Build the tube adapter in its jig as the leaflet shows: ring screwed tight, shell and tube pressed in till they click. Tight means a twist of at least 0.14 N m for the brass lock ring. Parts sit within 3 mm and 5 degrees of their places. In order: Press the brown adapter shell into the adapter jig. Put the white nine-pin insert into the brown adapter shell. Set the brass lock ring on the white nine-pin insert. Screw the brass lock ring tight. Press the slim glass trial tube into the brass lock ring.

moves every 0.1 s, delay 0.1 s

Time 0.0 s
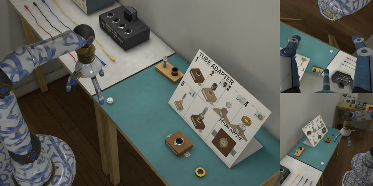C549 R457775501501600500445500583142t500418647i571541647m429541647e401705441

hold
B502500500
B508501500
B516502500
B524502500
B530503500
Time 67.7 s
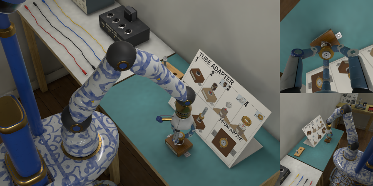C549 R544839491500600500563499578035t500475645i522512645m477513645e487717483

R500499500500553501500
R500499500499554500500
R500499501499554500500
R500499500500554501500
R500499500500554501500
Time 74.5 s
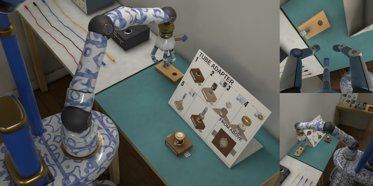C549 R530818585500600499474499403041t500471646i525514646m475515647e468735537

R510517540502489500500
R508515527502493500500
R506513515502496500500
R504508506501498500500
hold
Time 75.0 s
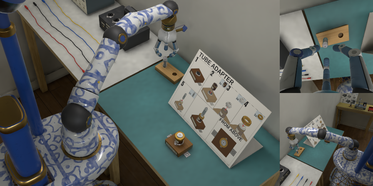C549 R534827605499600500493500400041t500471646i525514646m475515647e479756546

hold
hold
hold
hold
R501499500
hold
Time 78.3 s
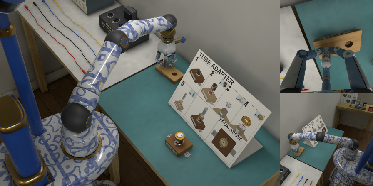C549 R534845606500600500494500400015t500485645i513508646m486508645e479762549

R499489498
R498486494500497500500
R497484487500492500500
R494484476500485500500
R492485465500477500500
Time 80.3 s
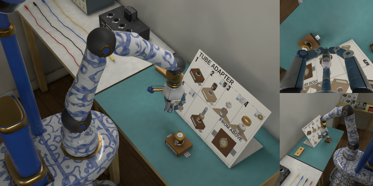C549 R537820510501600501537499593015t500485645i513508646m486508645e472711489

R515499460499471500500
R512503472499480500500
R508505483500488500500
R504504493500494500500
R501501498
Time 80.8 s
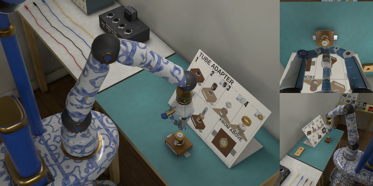C549 R544820491500600501488499599015t500485645i513508646m486508645e476712483

hold
hold
R500508499499501500500
R501516499
R501518499
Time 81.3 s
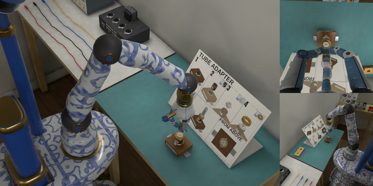C549 R544824491500600500487500599015t500485645i513508646m486508645e479713484

R500516499
R500512500
R501506501
R501503500
R500503500
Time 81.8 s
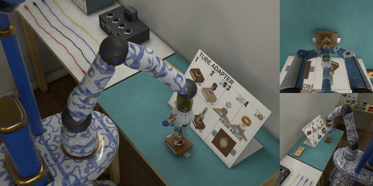C549 R545829491500600499487500599015t500485645i513508646m486508645e482714484

R500503500
hold
hold
R500500500
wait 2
R500502500
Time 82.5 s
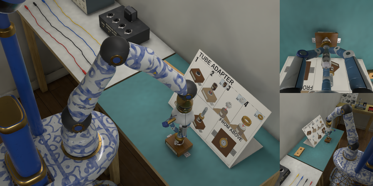C549 R545830491500600499487500599015t500485645i513508646m486508645e483715485

R500504500
R500504500500499500500
R500505500
R500506500
R500507500i481489488m520490488
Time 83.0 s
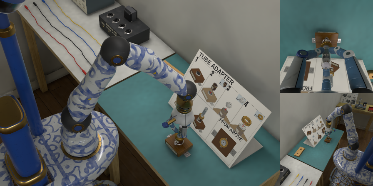C549 R545831491500600500486501599015t500485645i513508645m486508645e483715485

hold
R500505500
R500503500
R500500500
R500499500
R500498500
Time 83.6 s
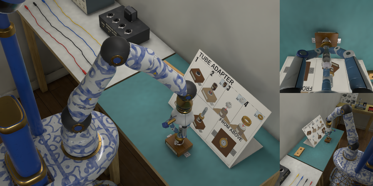C549 R545831491500600499486501599015t500485645i513508646m487508645e483715485

R500498500
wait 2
R500499500t500507497i490494495m510494495
R500500500t500499500i499500500m501500500
Ri501500500m499500500
R500501500t500499500i501501500m499501500
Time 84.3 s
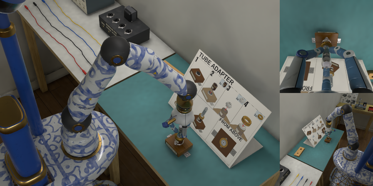C549 R545831491500600499486501599018t500483646i515508646m485509646e483715485

Rt500499499i501501499m499501499
Rt500498500i502501500m498501500
Rt500492500i507504500m494503500
Rt500493501m494503501
Rt500495501
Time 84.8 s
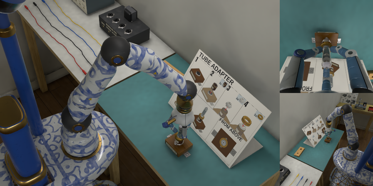C549 R545831491500600499486500599028t500478645i519511646m481511646e483715485

Rt500498501
R500494500t500494500i505503500m494503500
R500484500t500489500i509505500m490506500
R500476500t500485500i513508500m486508500
R500475500t500483500i515509500m485509500
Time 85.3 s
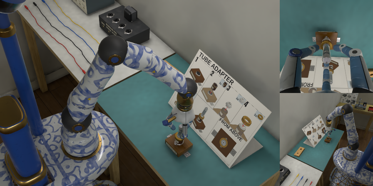C549 R545827491500600500486500599049t500467646i528516646m472516646e481714484

R500472500m489507500
R499466500t500493500i507504500m493504500
R494460499
R484456497
R473464496
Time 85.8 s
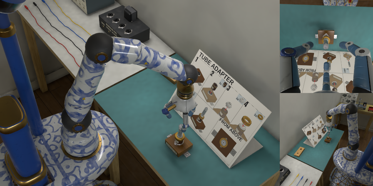C549 R543808490500600500486500599080t500452646i541524646m459524647e472710482

R464480495
R466497496
R477507497
R488509498
R496505499
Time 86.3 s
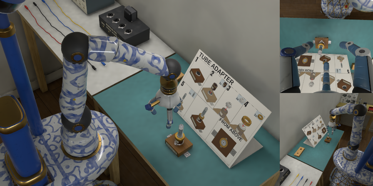C549 R528803488500600500486500599080t500452646i541524646m459524647e454706478

hold
hold
hold
hold
hold
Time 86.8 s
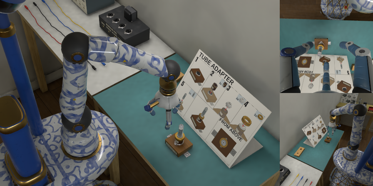C549 R528803488500600500486500599080t500452646i541524646m459524647e454706478

hold
hold
hold
hold
hold
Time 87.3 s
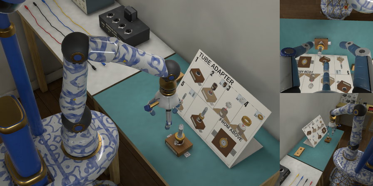C549 R527803488500600500486500599080t500452646i541524646m459524647e454706478

done
